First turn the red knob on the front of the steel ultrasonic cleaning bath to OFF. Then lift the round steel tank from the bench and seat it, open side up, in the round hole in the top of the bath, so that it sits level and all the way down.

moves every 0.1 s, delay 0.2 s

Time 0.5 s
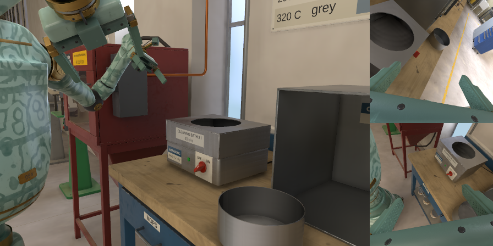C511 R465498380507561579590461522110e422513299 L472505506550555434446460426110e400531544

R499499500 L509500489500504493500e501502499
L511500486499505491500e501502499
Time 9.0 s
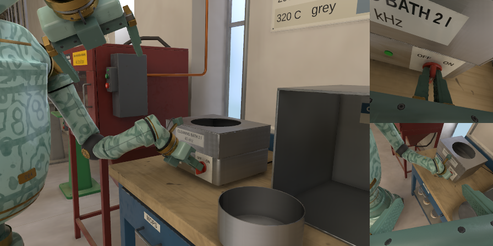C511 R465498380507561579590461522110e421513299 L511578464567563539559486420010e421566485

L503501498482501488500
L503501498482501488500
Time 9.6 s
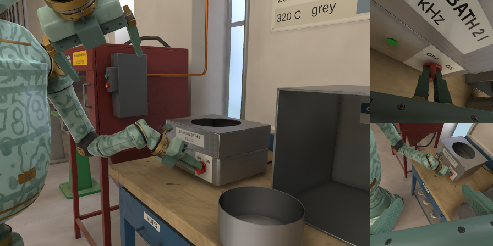C511 R465498380508561579590461522110e421513299 L511578464583553518550445433010e412567497

L503499497491502495500
hold
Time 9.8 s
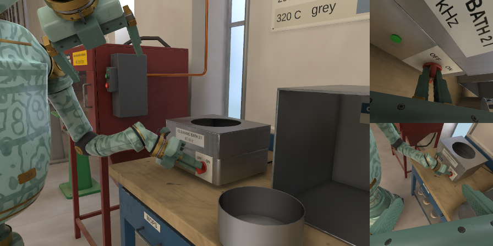C511 R465498380508561579590461522110e421513299 L511578464587548512545434439010e409567500

L500500500499501500500
hold
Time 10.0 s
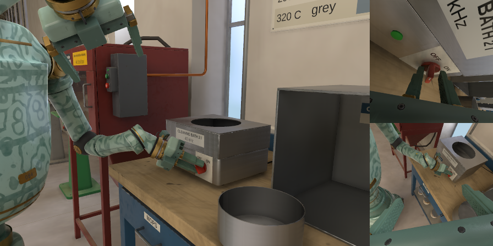C511 R465498380508561579590461521110e421513299 L512577463589544508541428444028e407566501

hold
R500500500
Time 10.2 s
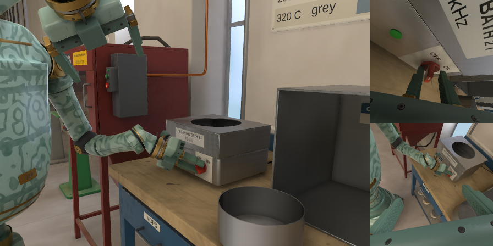C511 R465498380507561579590461522110e422513299 L512577463589545507541428444028e407566502

hold
hold
L489494500
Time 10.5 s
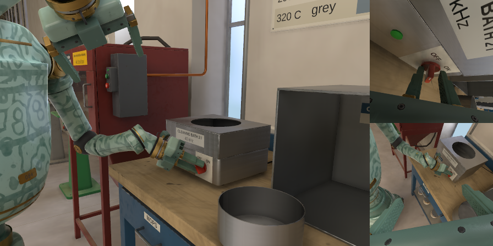C511 R465498380507561579590461522110e422513299 L512578463589545507541428444028e407566502

L479488498
L475480491503503500500
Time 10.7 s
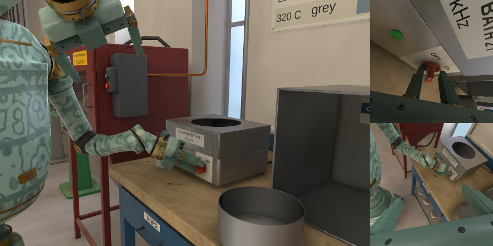C511 R465498380507561579590461522110e422513299 L512577463589545507541428444028e407566502

L481475482507506502503
L497474474511509503500
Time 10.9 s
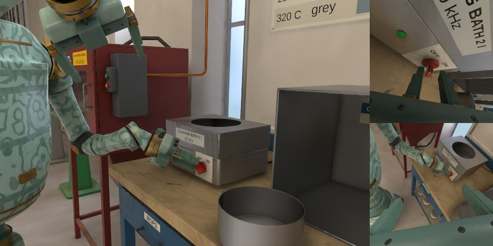C511 R465498380507561579590461522110e422513299 L507574462589545507540428444028e404567503

L513477470513512504500
L522480468514513504500
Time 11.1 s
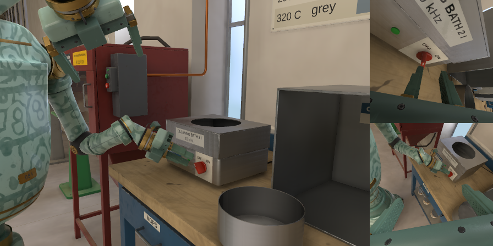C511 R465498380507561579590461522110e422513299 L504569458589546505539432437031e404567502

L523481468514513504500
L522483469514513504500
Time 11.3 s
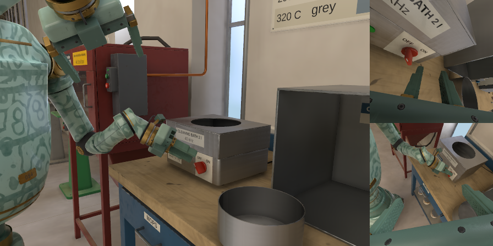C511 R465498380507561579590461522110e421513299 L508565451588548502534440428031e411566499

L522487470514513504500
L524491470514513504500
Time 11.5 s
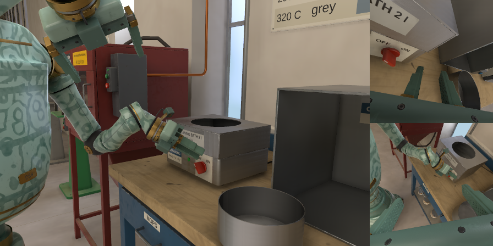C511 R465498380507561579590461522110e422513299 L513561445586551499529449419031e420564494

L525494471514513504500
L525496471514513504500
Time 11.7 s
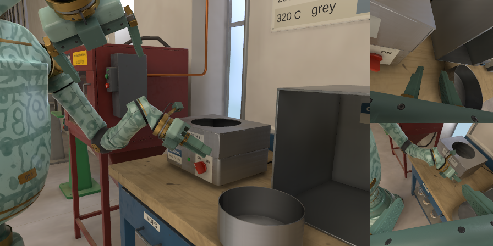C511 R465498380507561579590461522110e422513299 L518559439584554496523458412031e428561491

L525498472513513504500
L525499472513513504500
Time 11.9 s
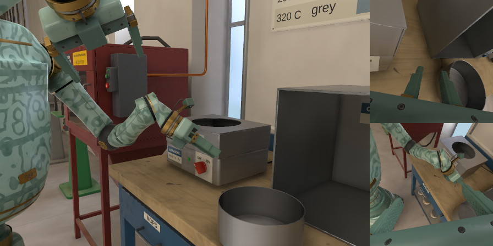C511 R465498380507561579590461522110e422513299 L523558433582557494516469406031e435557487

L525500472513513504500
L524499473513513504500
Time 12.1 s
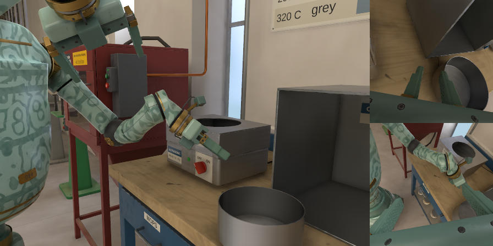C511 R465498380507561579590461522110e422513299 L529558427579561493508478403031e441553483

L521499476512512503500
L516499482509509503500
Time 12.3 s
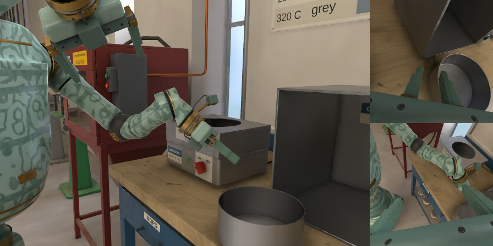C511 R465498380507561579590461522110e422513299 L534558421576564492499488401031e447547479

L511500488506506502500
L505500493
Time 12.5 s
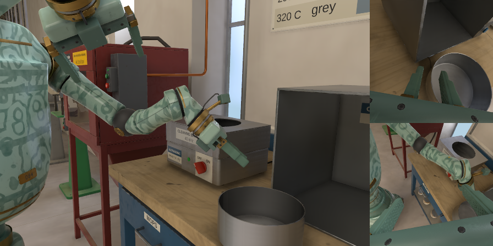C511 R465498380507561579590461522110e422513299 L538557416574567491491497400031e452542474

hold
hold
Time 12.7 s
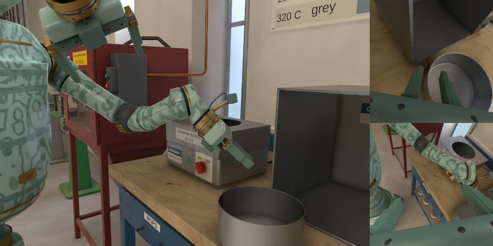C511 R465498380507561579590461522110e422513299 L541557414573568491488500401031e454538472

hold
L504510501
L508520501500500500497
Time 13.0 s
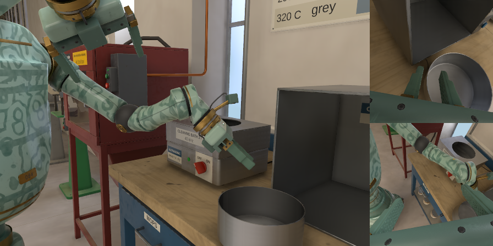C511 R465498380507561579590461522110e422513299 L541558414573568491488500401031e454538471

L510528501
L510529500
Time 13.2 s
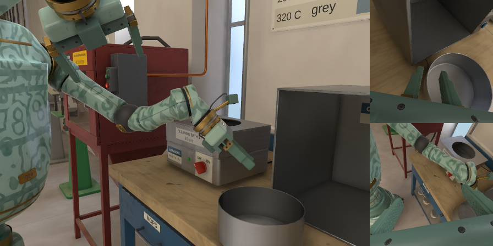C511 R465498380507561579590461522110e422513299 L541559414573568491488500401031e454538471

L507525499
L504517499
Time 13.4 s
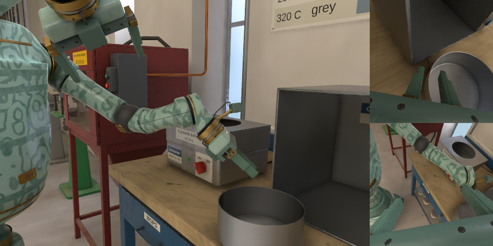C511 R465498380507561579590461522110e422513299 L544565414573568491488500401028e454538471

L501508500
hold
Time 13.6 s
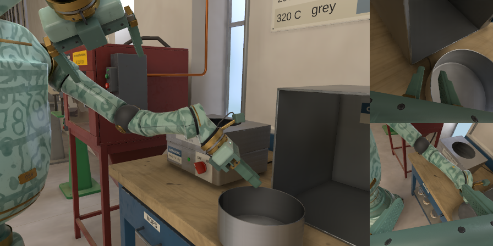C511 R465498380507561579590461522110e422513299 L545570414573568491488500401028e454538469

L499500500
L500500500500500500472
